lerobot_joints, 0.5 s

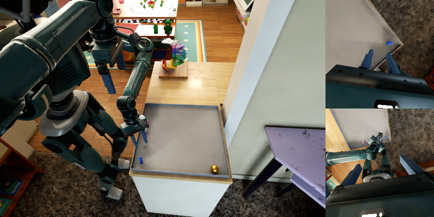R joints 129 38 -93 114 -53 97 -103, 332 -120 469, 0 0 -100, 0 -100 0, 110. L joints 73 2 -107 98 -127 62 53, 357 -126 100, 21 -29 -93, -80 -59 0, 37. Torso joints 456. Base. Camera 531 -546 801, -10 67 -74, 99 10 -4
{"right_j1.pos": 129.0, "right_j2.pos": 38.3, "right_j3.pos": -93.2, "right_j4.pos": 114.0, "right_j5.pos": -53.4, "right_j6.pos": 96.6, "right_j7.pos": -103.0, "right_grip.pos": 100, "left_j1.pos": 73.1, "left_j2.pos": 2.3, "left_j3.pos": -106.9, "left_j4.pos": 97.6, "left_j5.pos": -127.0, "left_j6.pos": 61.9, "left_j7.pos": 53.1, "left_grip.pos": 33, "t1.pos": 456.1, "forward.pos": 0.0, "left.pos": 0.0, "turn_left.pos": 0.0}

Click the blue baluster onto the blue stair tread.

{"right_j1.pos": 129.0, "right_j2.pos": 38.3, "right_j3.pos": -93.2, "right_j4.pos": 114.0, "right_j5.pos": -53.4, "right_j6.pos": 96.6, "right_j7.pos": -103.0, "right_grip.pos": 100, "left_j1.pos": 72.2, "left_j2.pos": -3.5, "left_j3.pos": -107.3, "left_j4.pos": 91.6, "left_j5.pos": -124.9, "left_j6.pos": 59.4, "left_j7.pos": 47.0, "left_grip.pos": 33, "t1.pos": 455.6, "forward.pos": 0.0, "left.pos": -0.1, "turn_left.pos": 0.0}
